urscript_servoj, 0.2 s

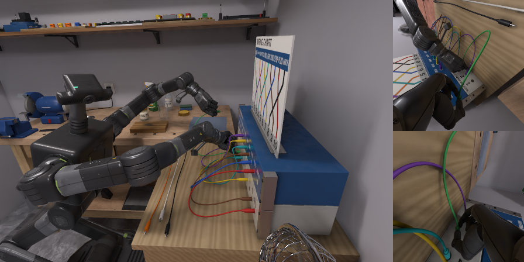R joints 116 2 -100 64 77 -37 -39, 707 132 36, 81 -7 -59, -3 99 -16, 1, tips 18 35 106, 18 57 108, 7 45 63, -10 43 56, -22 42 51. L joints 139 58 -99 97 95 -60 -64, 620 285 175, 76 32 -56, -17 94 31, 1, tips 17 -35 106, 18 -57 108, 6 -45 63, -10 -43 55, -22 -42 51. Torso joints 137. Base. Camera 612 -694 513, -9 91 -41, 100 8 -4
servoj([2.0324, 0.0280, -1.7417, 1.1196, 1.3438, -0.6438, -0.6730]) # right
rq_move(252) # right
set_thumb([0.018, 0.035, 0.106]) # right
set_index([0.018, 0.057, 0.108]) # right
set_middle([0.007, 0.045, 0.063]) # right
set_ring([-0.010, 0.043, 0.056]) # right
set_little([-0.022, 0.042, 0.051]) # right
servoj([2.4243, 1.0101, -1.7288, 1.6945, 1.6658, -1.0434, -1.1106]) # left
rq_move(252) # left
set_thumb([0.017, -0.035, 0.106]) # left
set_index([0.018, -0.057, 0.108]) # left
set_middle([0.006, -0.045, 0.063]) # left
set_ring([-0.010, -0.043, 0.055]) # left
set_little([-0.022, -0.042, 0.051]) # left
set_torso([0.137])
set_base([0.000, 0.000, 0.0000])

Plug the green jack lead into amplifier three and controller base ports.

servoj([2.0235, 0.0249, -1.7365, 1.0869, 1.3606, -0.6415, -0.7093]) # right
rq_move(255) # right
set_thumb([0.020, 0.056, 0.093]) # right
set_index([0.023, 0.035, 0.093]) # right
set_little([-0.022, 0.041, 0.051]) # right
servoj([2.4233, 1.0082, -1.7289, 1.6917, 1.6663, -1.0431, -1.1117]) # left
rq_move(255) # left
set_thumb([0.018, -0.041, 0.102]) # left
set_index([0.020, -0.051, 0.104]) # left
set_ring([-0.011, -0.043, 0.056]) # left
set_base([0.000, 0.000, -0.0004])
